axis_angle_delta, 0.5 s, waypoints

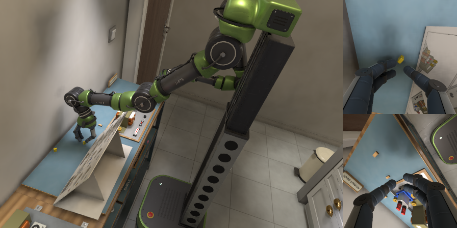R 359 -261 143, 34 0 -94, -79 54 -29, 13, tips 0 -16 146, 12 15 147, -12 14 146. L 579 242 65, 8 12 -99, -100 -2 -8, 13, tips 0 16 146, 12 -15 147, -12 -14 147. Base. Camera 133 1035 1021, 6 -78 -62, -95 -24 21

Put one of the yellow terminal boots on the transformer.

right position: 0.0 0.0 0.0; gripper: 1.3; thumb: 0.0 0.0 0.0; index: 0.0 0.1 0.0; middle: 0.0 0.1 0.1
left position: 0.1 -0.1 -2.2; rotation: -0.06 0.25 -0.97 2.1; gripper: 1.4; thumb: 0.0 0.1 0.0; index: 0.0 0.0 0.0; middle: 0.0 0.1 0.0
base: 0.0 0.0 0.0
